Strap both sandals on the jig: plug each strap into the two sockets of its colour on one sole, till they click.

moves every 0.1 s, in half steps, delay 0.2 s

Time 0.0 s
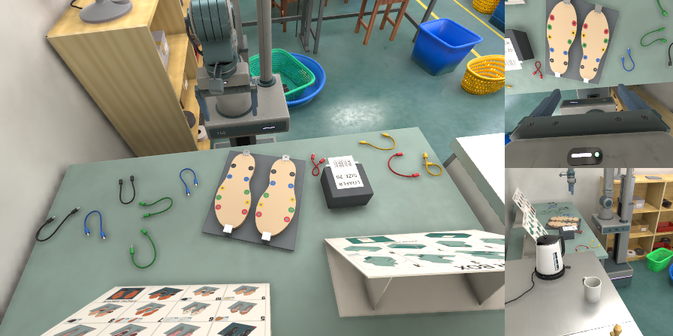C555 R478611366499600501400500492110e469540453

hold
R510504499502502500500
R526510498504508500493
R554520497510516499500
R580532495514524499494
R602540493518530499500
R612544493518532497495
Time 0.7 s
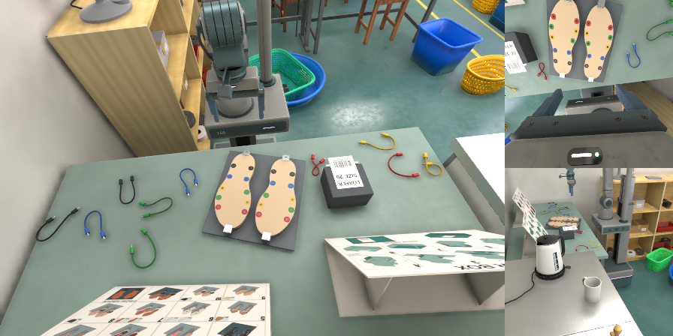C555 R485613366500600505400500500097e470540450

R616546494520534495500
R616546495520534495494
R616546493520536493500
R616544493518536493494
R614544493517534491500
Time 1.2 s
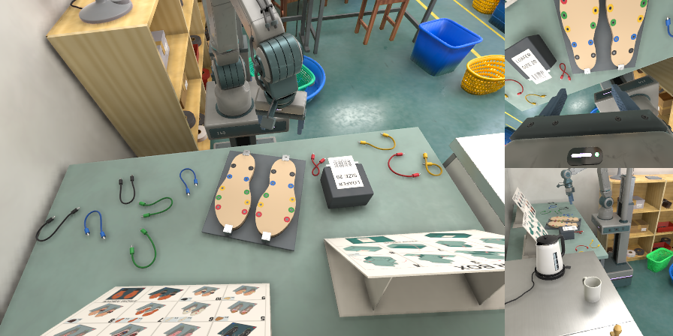C555 R513624364506598521404499528086e476543432

R616544493517534491495
R616544493517534489500
R616544493515536487494
R614544493515536487500
R616544493515534485494
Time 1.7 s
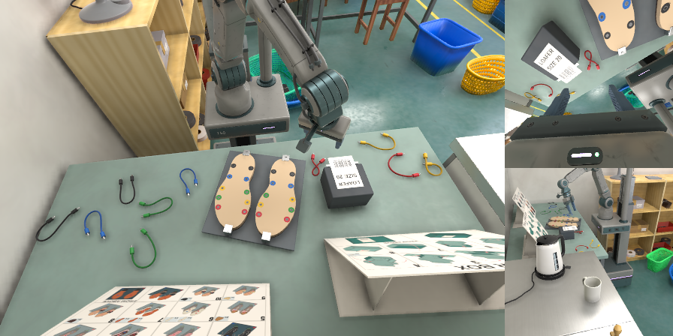C555 R542636362520593532417499555069e486550415

R616544493513534485500
R616544491513536483495
R614542491511536483500
R614544491511536483494
R616542493509534481500
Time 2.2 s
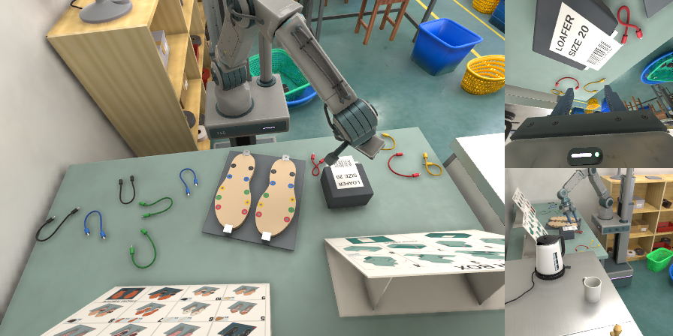C555 R571647361541585533437499578058e496559404

R616544490509536481495
R614544489507536482500
R612544489507536482497
R600546492505532482500
R580548493503530482500
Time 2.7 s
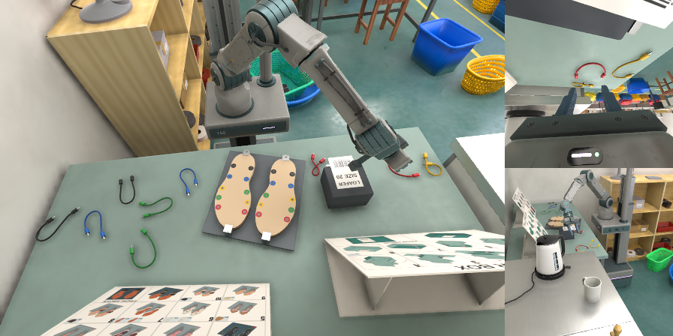C555 R600659359561575525463499593044e507569396

R554544497501524486500
R530534498499516490500
R512520497500508494500
R502508498500504498500
R500500498
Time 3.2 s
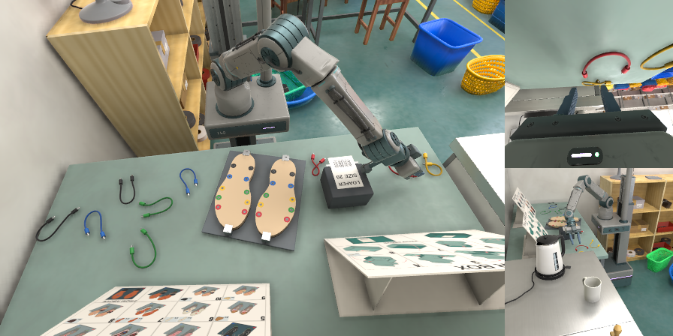C555 R616670359573567514482500598044e513579391

hold
hold
hold
R500498500498500500497
R500502500
R502506500500498500500
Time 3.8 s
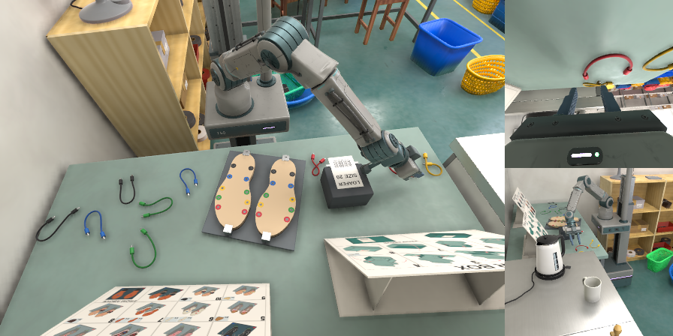C555 R616670358573567513483500599044e513580390

R504510498
R504510498500498500500
R504510500500498500500
R504510500500498500485
R504510498500498500500
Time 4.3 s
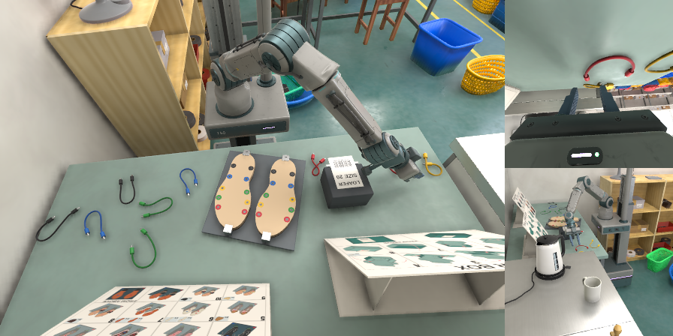C555 R617672358573567513482500598041e514581389

R504508500500496500500
R504508500
R504510498500498500500
R504510498500498500500
R504510498
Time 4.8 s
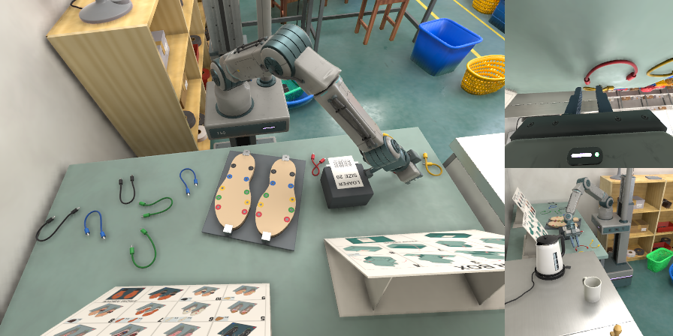C555 R618674358573567515480500598026e515583388

R504508500500498500500
R504510500500498500500
R504510500
R502510500
R502508500
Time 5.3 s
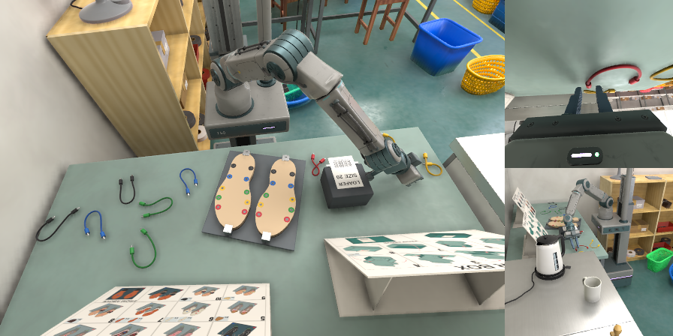C555 R619676357572567516478500598026e516586387

R502508500
R504508500
R504508500
R502508500
R500500500
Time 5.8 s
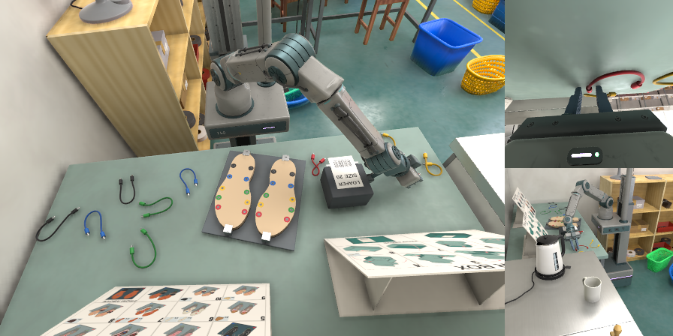C555 R620679357572567517478500598026e517588386

hold
hold
hold
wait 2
R498500500500500500474
hold
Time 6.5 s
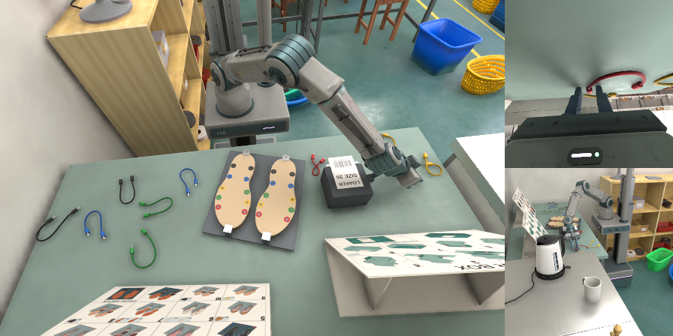C555 R620679357572567516478500598026e517588386

hold
hold
hold
hold
hold
